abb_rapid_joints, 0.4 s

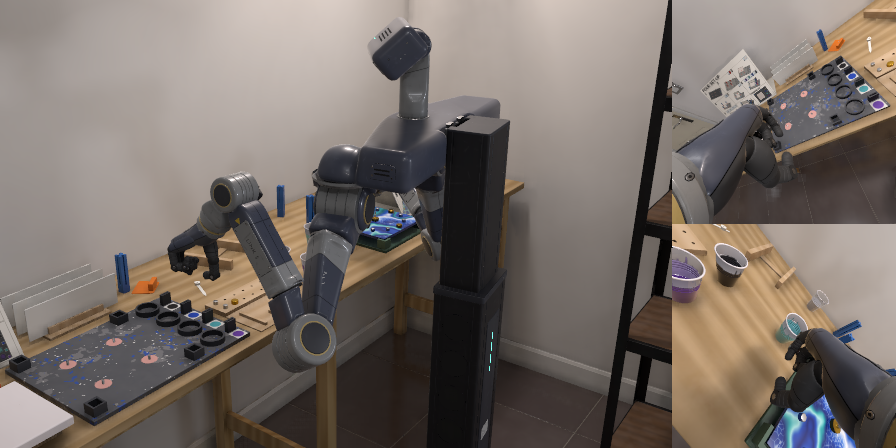R joints 85 27 -44 94 48 -87 -45, 404 -450 76, 0 0 -100, 97 22 0, 17, tips 17 25 107, 17 70 108, 6 44 71, -10 41 61, -22 39 55. L joints 98 56 -47 127 74 -106 7, 322 380 274, 0 0 -100, -100 0 0, 15, tips 17 -26 107, 17 -68 108, 6 -44 74, -10 -40 66, -21 -39 60. Torso joints 619. Base. Camera -589 1463 934, 45 -82 -36, -88 -48 0
T_ROB_R: MoveAbsJ [85.4,27.4,-43.7,94.2,47.7,-87.5,-44.5], vmax, fine, tool0;
T_ROB_R: g_MoveTo 17.2;
T_ROB_R: Set_thumb [17.5,24.6,106.6];
T_ROB_R: Set_index [17.4,69.5,107.8];
T_ROB_R: Set_middle [6.2,43.9,70.8];
T_ROB_R: Set_ring [-10.1,40.7,60.9];
T_ROB_R: Set_little [-21.6,39.2,55.4];
T_ROB_L: MoveAbsJ [97.8,56.5,-46.6,126.8,74.0,-105.5,7.0], vmax, fine, tool0;
T_ROB_L: g_MoveTo 15.1;
T_ROB_L: Set_thumb [17.5,-25.9,106.6];
T_ROB_L: Set_index [17.1,-68.3,107.6];
T_ROB_L: Set_middle [6.3,-43.6,73.8];
T_ROB_L: Set_ring [-9.5,-40.0,65.8];
T_ROB_L: Set_little [-20.9,-38.8,59.7];
Set_torso [619.2];
Set_base [0.0,0.0,0.0];

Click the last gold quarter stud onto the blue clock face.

T_ROB_R: MoveAbsJ [77.5,17.1,-50.3,108.6,35.0,-87.0,-29.4], vmax, fine, tool0;
T_ROB_R: g_MoveTo 17.5;
T_ROB_R: Set_thumb [17.4,24.5,106.7];
T_ROB_R: Set_index [17.3,69.8,107.9];
T_ROB_R: Set_middle [6.2,43.2,73.5];
T_ROB_R: Set_ring [-10.1,40.0,65.2];
T_ROB_R: Set_little [-21.1,39.3,59.5];
T_ROB_L: MoveAbsJ [97.9,56.4,-46.6,126.8,74.0,-105.5,7.0], vmax, fine, tool0;
T_ROB_L: Set_thumb [17.4,-25.6,106.6];
T_ROB_L: Set_middle [6.3,-43.8,73.3];
T_ROB_L: Set_ring [-9.6,-39.9,65.7];
T_ROB_L: Set_little [-20.6,-38.8,59.7];
